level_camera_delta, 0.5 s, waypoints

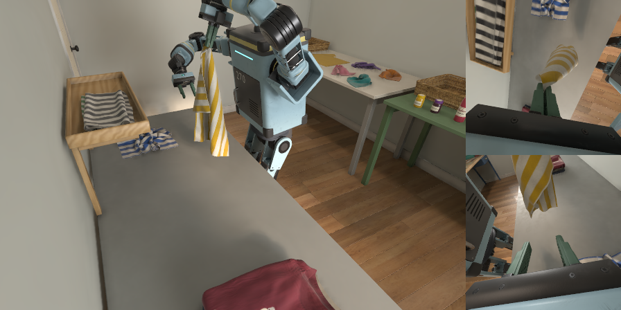R -223 539 1354, 37 58 -73, -89 1 -45, 49. L -88 232 1082, -30 94 -15, 85 33 41, 2. Base. Camera 1611, 0 56 83, 100 0 0

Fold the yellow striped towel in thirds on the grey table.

R500500500 L500500500500500500498 B500500500
